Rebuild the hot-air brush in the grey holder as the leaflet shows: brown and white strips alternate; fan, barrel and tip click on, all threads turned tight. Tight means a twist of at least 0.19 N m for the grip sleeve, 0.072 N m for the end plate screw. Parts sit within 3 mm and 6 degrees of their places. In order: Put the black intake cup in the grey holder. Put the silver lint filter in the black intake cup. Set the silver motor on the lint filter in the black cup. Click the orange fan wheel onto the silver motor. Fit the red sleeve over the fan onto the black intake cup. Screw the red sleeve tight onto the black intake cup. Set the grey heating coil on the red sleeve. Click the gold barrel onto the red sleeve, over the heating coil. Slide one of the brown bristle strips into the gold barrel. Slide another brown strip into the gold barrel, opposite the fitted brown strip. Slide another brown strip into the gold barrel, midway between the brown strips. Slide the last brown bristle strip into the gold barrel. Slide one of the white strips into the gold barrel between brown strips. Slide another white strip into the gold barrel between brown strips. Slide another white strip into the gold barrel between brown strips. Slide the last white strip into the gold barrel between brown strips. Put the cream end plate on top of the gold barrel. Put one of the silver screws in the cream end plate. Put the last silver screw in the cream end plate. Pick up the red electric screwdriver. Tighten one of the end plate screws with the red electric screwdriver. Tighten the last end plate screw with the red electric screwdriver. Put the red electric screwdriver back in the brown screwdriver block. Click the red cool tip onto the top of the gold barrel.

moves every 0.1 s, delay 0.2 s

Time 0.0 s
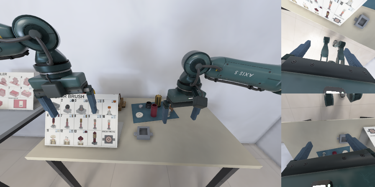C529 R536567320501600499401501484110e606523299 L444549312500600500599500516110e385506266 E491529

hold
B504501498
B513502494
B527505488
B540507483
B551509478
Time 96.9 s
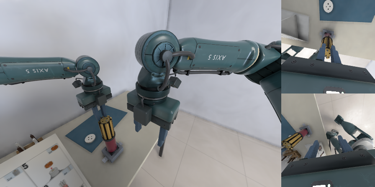C529 R504557296500600500581500441063e577510311 L454570329500600500559500581018e397511281 E491529

L471492495500499500500
L458504493e472505476
L451516490500499500500
L448522490500498500500
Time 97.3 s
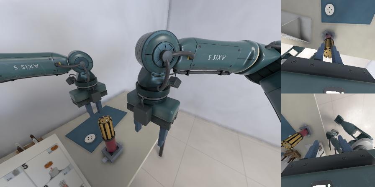C529 R504557296500600500581500441063e577510311 L448566328500600500558500581024e392510277 E491529

L447523490
L448522490
L448522490500499500500e476517468
L448522490
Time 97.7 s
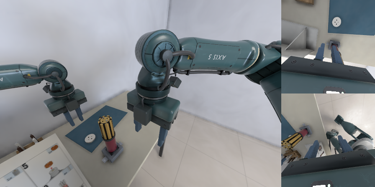C529 R504557296500600500581500441063e578510311 L430572324500600500557500582024e379517265 E491529

L448522491500498501500
L448523491
L448523490
L448522490500499500500
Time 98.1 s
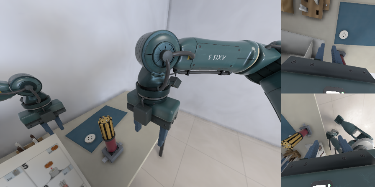C529 R504557296500600500581500441063e578510311 L405583319500600500555500583024e370525252 E491529

L447522490500498500500
L448522491e494511479
L450522491e496509483
L455519492500499501500e498505489
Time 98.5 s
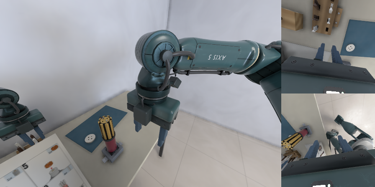C529 R504557296500600500581500441063e578510311 L386591314500600500554500584024e366532241 E491529

L464515494
L480507497
L493503499
hold
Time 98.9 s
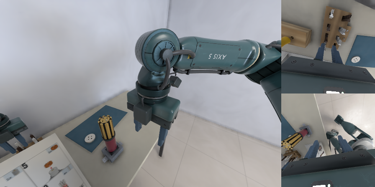C529 R504557296500600500581500441063e578509311 L366600310500600500553500585024e365535236 E491529

hold
L501507499
L501514499500499500500
L500518499
